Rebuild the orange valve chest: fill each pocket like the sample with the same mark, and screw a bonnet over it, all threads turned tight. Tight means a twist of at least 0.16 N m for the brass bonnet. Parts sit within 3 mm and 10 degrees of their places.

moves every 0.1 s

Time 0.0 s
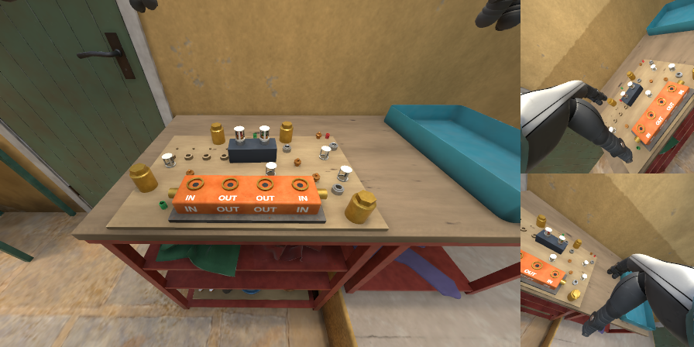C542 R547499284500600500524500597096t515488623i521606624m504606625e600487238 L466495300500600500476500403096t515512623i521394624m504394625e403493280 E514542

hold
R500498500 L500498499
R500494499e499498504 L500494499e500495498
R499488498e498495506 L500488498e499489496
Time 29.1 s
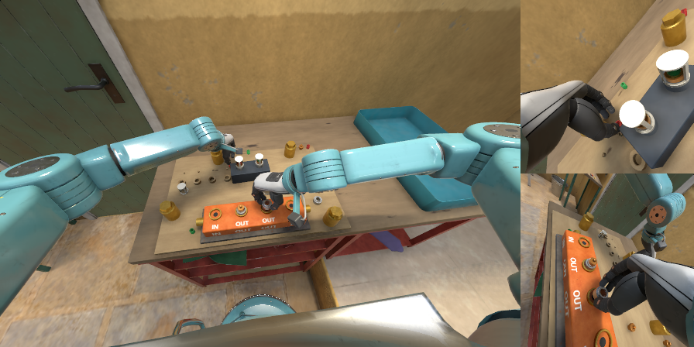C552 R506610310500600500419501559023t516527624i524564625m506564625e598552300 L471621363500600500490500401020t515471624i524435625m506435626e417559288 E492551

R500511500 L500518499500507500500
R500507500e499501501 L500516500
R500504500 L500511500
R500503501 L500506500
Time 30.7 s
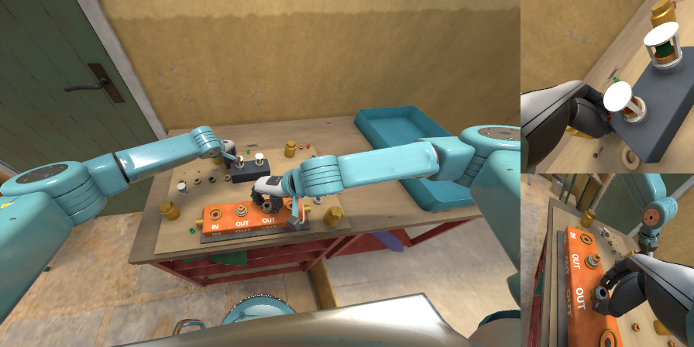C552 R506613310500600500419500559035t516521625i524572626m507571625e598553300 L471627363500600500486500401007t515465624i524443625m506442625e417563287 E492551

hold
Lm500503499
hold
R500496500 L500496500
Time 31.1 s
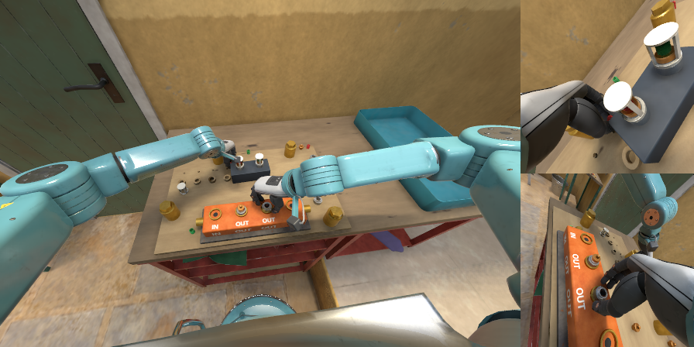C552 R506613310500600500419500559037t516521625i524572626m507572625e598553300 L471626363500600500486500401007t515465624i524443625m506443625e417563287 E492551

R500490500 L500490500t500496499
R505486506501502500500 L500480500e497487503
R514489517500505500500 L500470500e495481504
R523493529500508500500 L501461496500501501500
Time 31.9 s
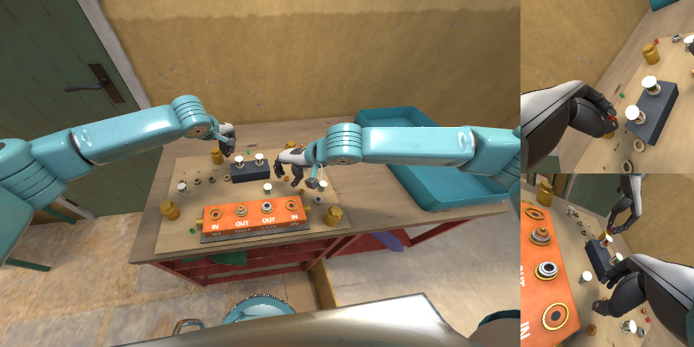C552 R524608333500600500434500575037t516521625i524572626m507572625e608548294 L474601352500600501474501403006t516464624i524443625m506443625e409551287 E492551

R535502545501512500500 L513487454499515500500t500494499
R535503545501513500500e505495496 L514495451499516500500
R535505545500513500500 L514499451500516500500i500502499
R536506545500512499500t499499500i500501500m500501501 L514501450500517500500
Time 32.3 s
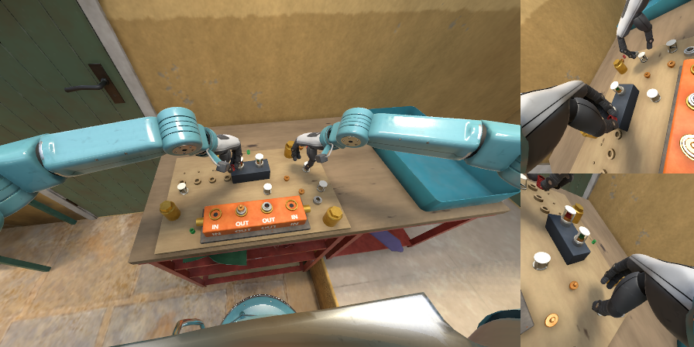C552 R539610352500600500449500586037t516521625i524572626m507572625e611546292 L480599332500600501453501412006t516464624i524443625m507443626e401549283 E492551

R535509544500512499500 L514502450499517500500
R533511542501512500500m500501500 L514503452499516500500e492501495
R529513538501511500500 L512505457499514500500e495500497
R523514530501508500500 L510505465499511500500
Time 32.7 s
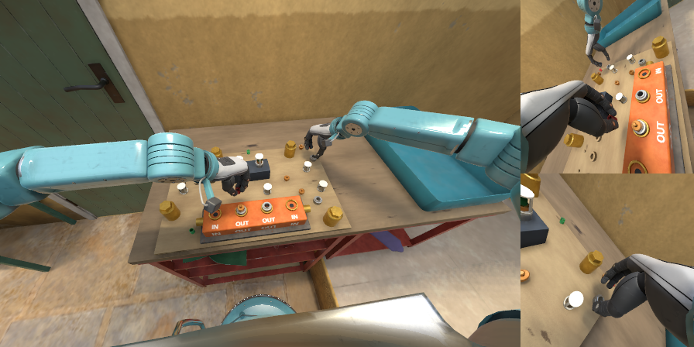C552 R552614369500600500463500593038t515520625i524573626m507573625e608548294 L485600313500600501434501424005t516464624i524444625m507443626e397550280 E492551

R515514519501505500500 L507505475499508500500
R508511510 L504505485499505500500t499497499i500501500m500503499
R503505504500501499500
hold
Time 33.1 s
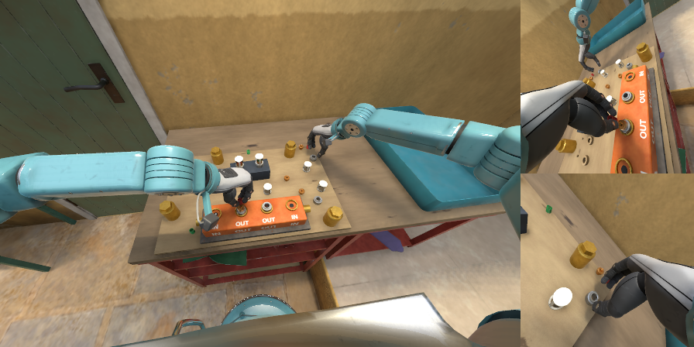C552 R555618373500600500467500594038t515520625i524573626m507574625e606550295 L487601307500600500430500429006t516464625i524443625m507443626e397551280 E492551

hold
hold
R500504500 L500506500m500502499
R500508500 L499512500
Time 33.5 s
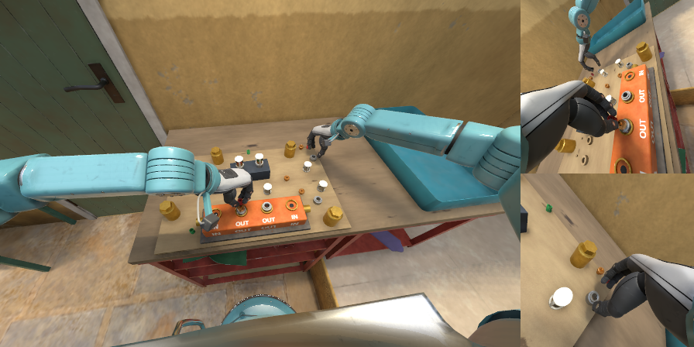C552 R555619373501600500466500594038t515520625i524573626m507574625e606550295 L487603307500600500430500429006t516464625i524443625m507443626e397552280 E492551

R500510500 L499512500
R500510500 L500508500
R500512500 L500505500
R500514500 L500504499
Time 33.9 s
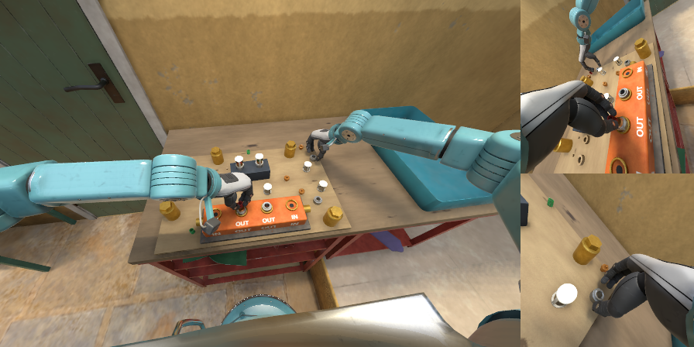C552 R555624373500600500466500594038t515520625i524573626m507574625e605552295 L487606307500600500430500429006t516464624i524443625m507443626e397554279 E492551

R500511500e498502500 L500504500
R500507500e498500501 L500503500
hold
hold
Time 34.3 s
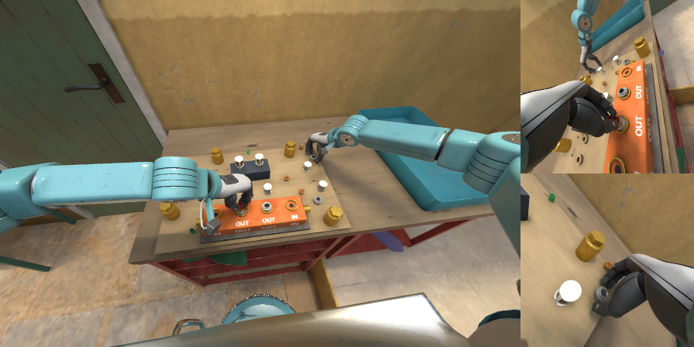C552 R555627373500600500466500594038t515520625i524573626m507574625e604553296 L487607307500600500430500429006t516464624i524443625m507443626e397555279 E492551

hold
Rt500506500i500494500m500495500 Lt499498499i500501500m500501499
Lt500501500i500501500m500501500
Rt500506500i500493500m500495500 Li500499500m500499500
Rt500505500i500493500m500495500 Lt500502500i500498500m500498500
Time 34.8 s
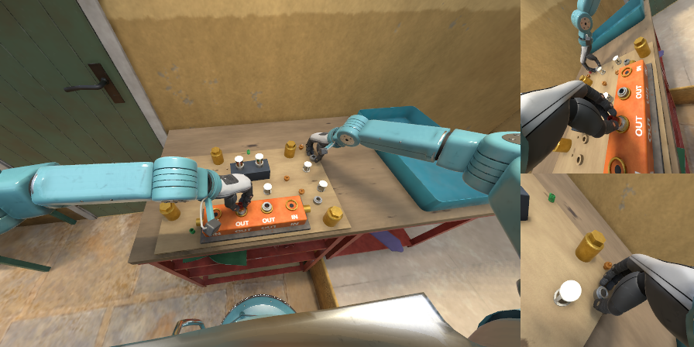C552 R555627373500600500466500594028t515526625i524567626m507569625e604553296 L487607307500600500430500429008t515466625i524443625m507443626e397555279 E492551

Rt500505499i500493499m500495500 Lt500502500i500497500m500497500
Rt500501499i500498499m500495500 Lt500503500i500496500m500497500
Rm500498500 Lt500506500i500493500m500492500
Rt501506499i499496499
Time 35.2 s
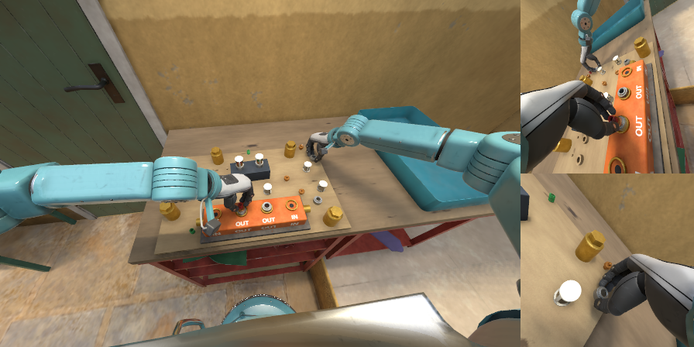C552 R555627373500600500466500594024t515526624i524564625m507564626e604553296 L487607307500600500430500429016t515469625i524438625m507438626e397555279 E492551

Rt501509498m500499499 Lt500503500m500496499
Rt501507499
hold
hold
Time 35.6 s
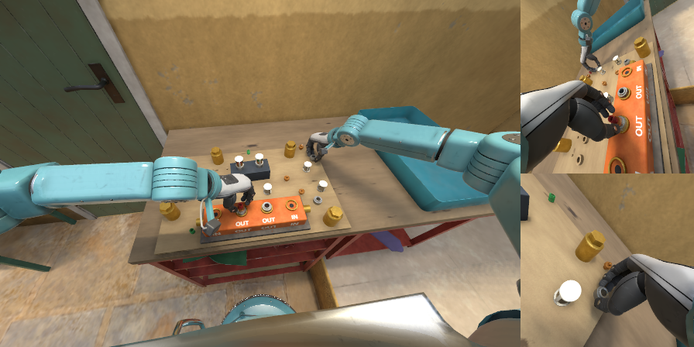C552 R555627373500600500466500594022t515527624i524564626m507565625e604553296 L487607307500600500430500429023t515472625i524435625m507434625e397555279 E492551

R500497500 L500497500
R500493500 L500491500
R501485499t500506499 L506486501500502500500
R501477498 L517485504500505500500
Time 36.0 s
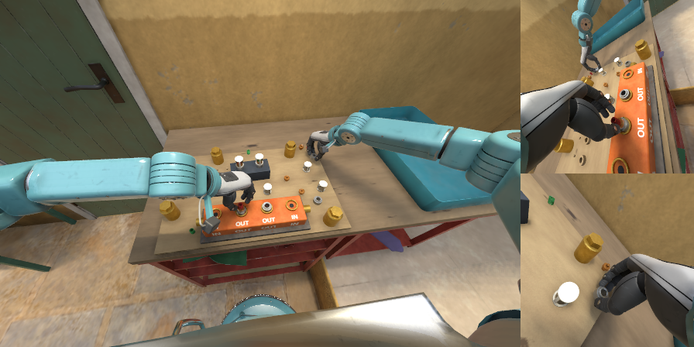C552 R555623373501600500466500594022t515527624i524564626m507565625e605552295 L488604307500600500429500429023t515472625i524435625m507434625e398553280 E492551

R504470496500501500500t500507499i499495499m500498499 L530488508500507500500
R507466493500502500500t501507498 L541494511500510500500
R510466488500503501500m500497499 L547499512500511500500e541496522
R513468484500504501500 L549501512500512500500
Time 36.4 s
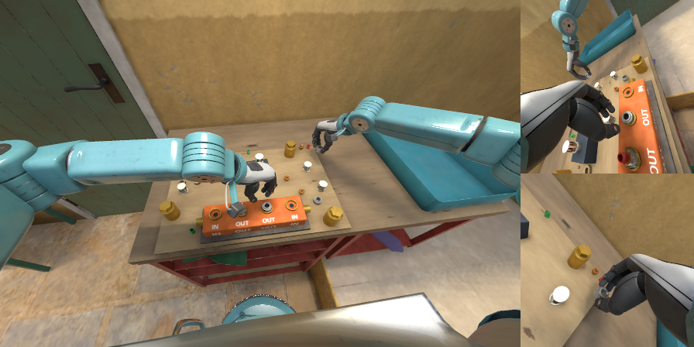C552 R558610370500600500469500595022t514528624i524563626m507565625e611546292 L503601312500600500421500439023t515472625i524435625m507434625e411551288 E492551

R516471480500504500500 L549503511501512500500
R518475477500504500500e521486479 L548504512501511499500
R520479475500505500500 L547507512500511499500
R522484473499506500500 L547509512500511500500
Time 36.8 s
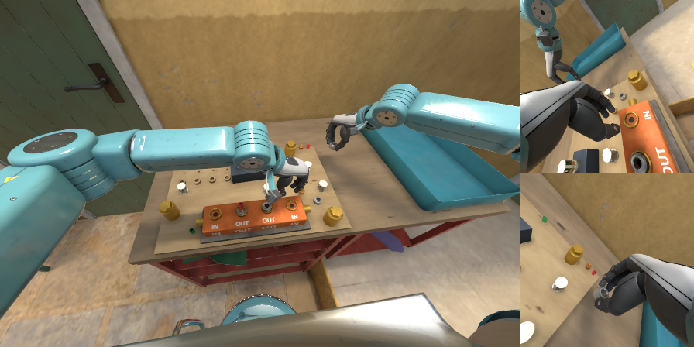C552 R565599360500600501475499597022t514528624i524563626m507565625e620541283 L524602317500600500411499454023t515472625i524435625m507434625e430551294 E492551

R524488472499506500500 L547512511501511500500t500505500i499495500m500495500
R525493470499506500500 L545517511501511499500t500508500i499492500m500492500
R523496471500506500500 L540521510500510499500t500507500i500493500
R521499474500506500500 L534524509500508499500
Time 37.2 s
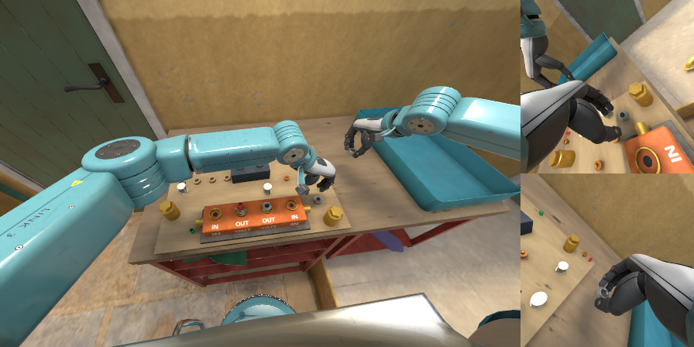C552 R575595348500600501484499599022t514528624i524563626m507565625e628540270 L542609321500600499405499468036t515478625i524428625m507427625e451556293 E492551

R518500479499505500500 L524524507501506500500
R513500484499503500500 L513521504501503500500e520507493
R507500490 L505514502
hold
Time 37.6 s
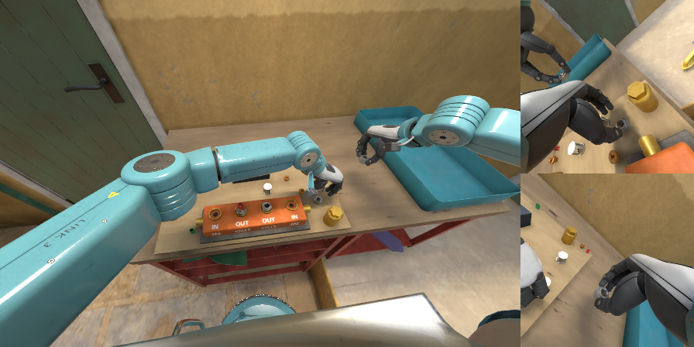C552 R581595341500600500489500599022t514528624i524563626m507565625e632539262 L549618323500600500404499474038t515480625i524427625m507426625e461559290 E492551

L500502500
hold
R500499500
R500499500500501500500
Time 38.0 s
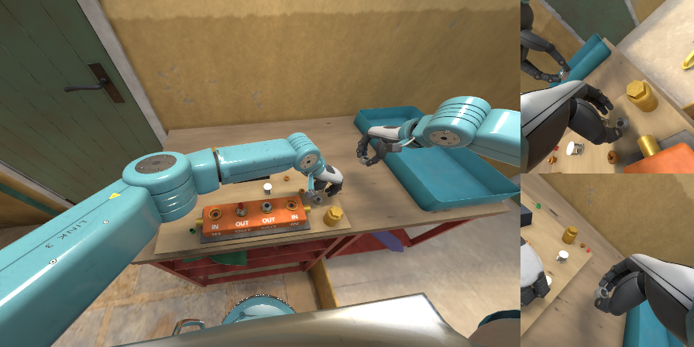C552 R581595341500600500489500599022t514528624i524563626m507565625e632539261 L550618323500600500404500474038t515480625i524427625m507426625e461560290 E492551

hold
L500504500
L500512500
L500517499500501500500
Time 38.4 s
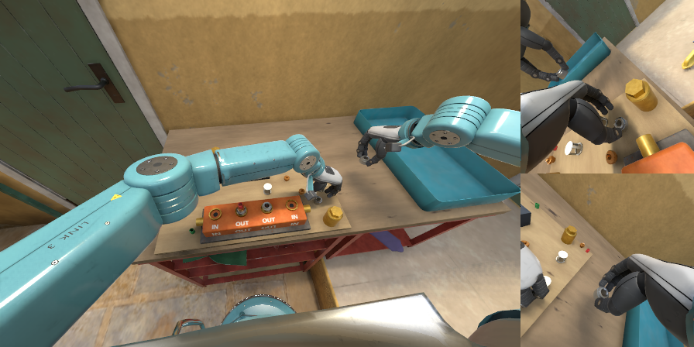C552 R581595341500600500490500599022t514528624i524563626m507565625e632539262 L550620323500600500404500474038t515480625i524427625m507426625e461561289 E492551

L500517499
L500514499
L500509500
L500505500
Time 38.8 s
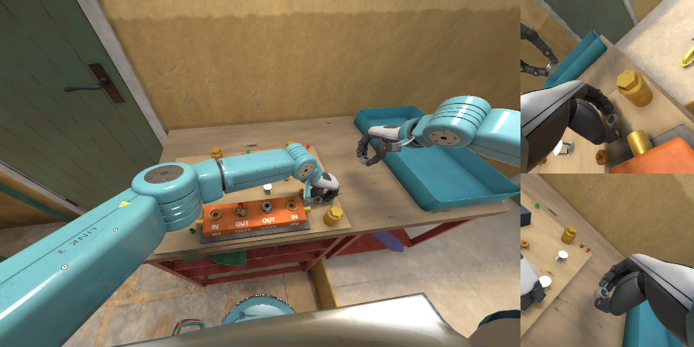C552 R581595341500600500490500599022t514528624i524563626m507565625e632539262 L549626323500600500403500474038t515480625i524427625m507426625e463564288 E492551

Rt502507499
hold
Lt500496500i500503500m499502500
Lt500494500i500505500m499505500
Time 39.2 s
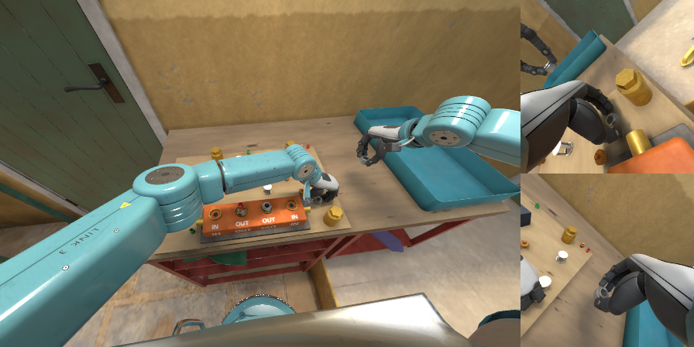C552 R581595341500600500490500599022t515527624i524563626m507565625e632539262 L550627323500600500403500474037t515479625i524427625m507427625e463564288 E492551

Lt500494500i500505500
Lt500495500i500505500m500504500
Lt500495500i500505500m500504500
Lt500495500i500505500m500504500
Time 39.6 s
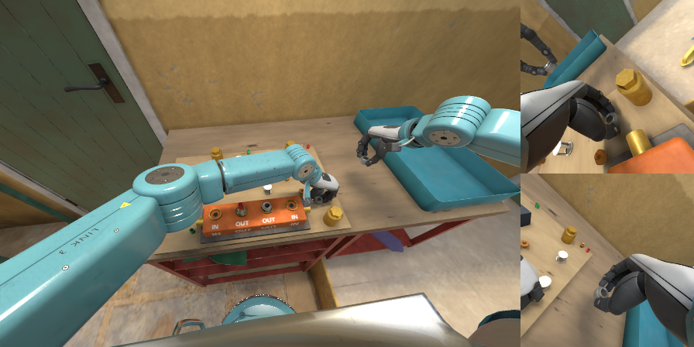C552 R581595341500600500490500599022t515527624i524563626m507565625e632539262 L550627323500600500403500474024t515472625i524434625m506432625e463564288 E492551

Lt500500499i500505500m500504500
Lt500497499i499501500m500501500
Lt501492498i499502499m500501499
hold
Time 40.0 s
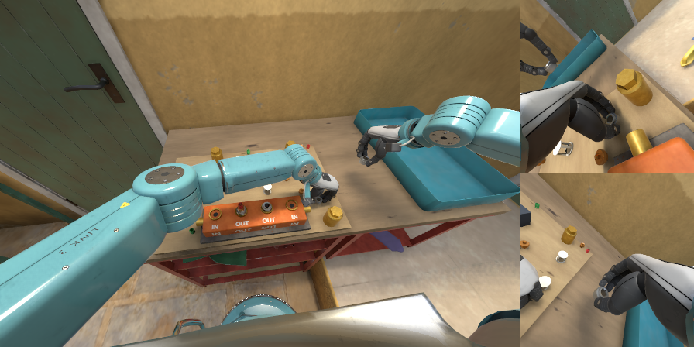C552 R581595341500600500490500599022t515527624i524563626m507565625e632539262 L549627323500600500403500474023t515472624i524435626m506434625e463564288 E492551

L500499500i500503499m500502499
L500493500i500504499m500503499
L499484500t500494499
L492474498500498500500
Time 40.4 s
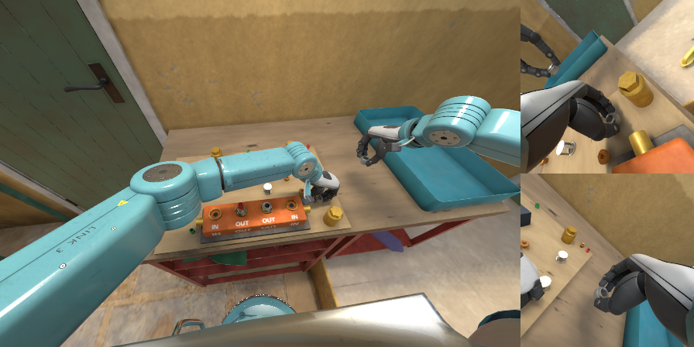C552 R581595341500600500490500599022t515527624i524563626m507565625e632539261 L549624323500600500403500474022t515471624i524435626m506433625e462563288 E492551

L484466496500496500500
L470465494500494500500e459479514
R499500500500499500500 L459468491500492500500e449479511
R495500498500497500500 L451473489499491500500e444483506
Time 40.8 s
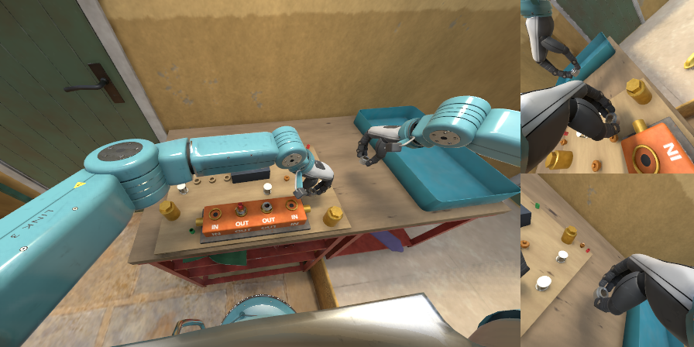C552 R581595341500600500489500599022t515527624i524563626m507565625e632539261 L538610320500600501406500466022t515471625i524435625m506433625e446555294 E492551

R490500495500495500500 L448478489499490500500e444487501
R482500490500491500500 L446484488499490500500e444490496
R475499487500488500500 L445487488499489500500
R468499484500484500500 L444490488499489500500
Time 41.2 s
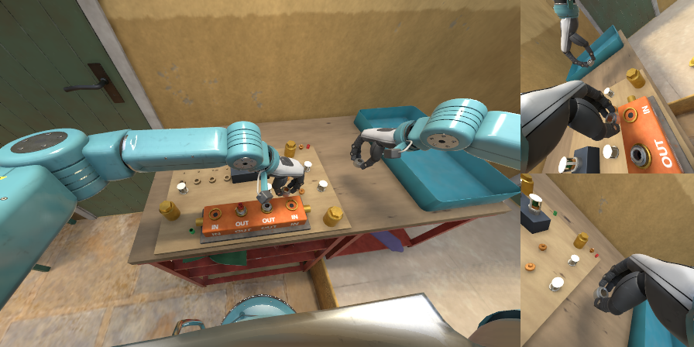C552 R574595337500600500477500597022t515527625i524563626m507565625e632540262 L516602315501600500412501453022t515471625i524435625m506433625e422550292 E492551

R464500482500482500500 L444492488500489501500
R462501482500481500500 L443495488500489501500
R462502481500481500500 L443497488499489501500e451495473
R462503481500481500500 L443500487499489500500e450495467
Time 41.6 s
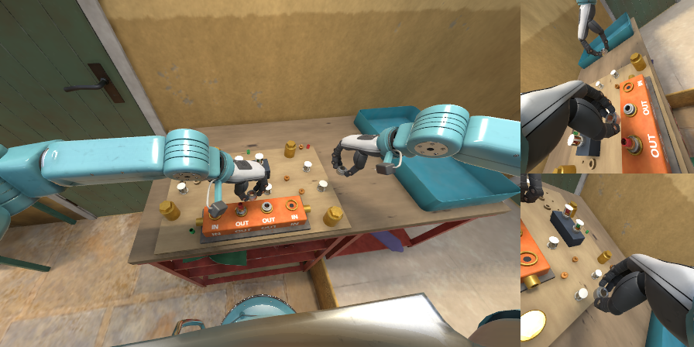C552 R558596330500600501452500588022t515527625i524563626m507565625e630540266 L492599310500600501421501439022t515471625i524435625m506433625e400549282 E492551

R462504481499481500500 L444502488499489500500
R462505481499482500500e489500521 L451510489499491501500
R462506481500482500500 L461517492500493501500
R463508482500481500500 L476521494500495501500
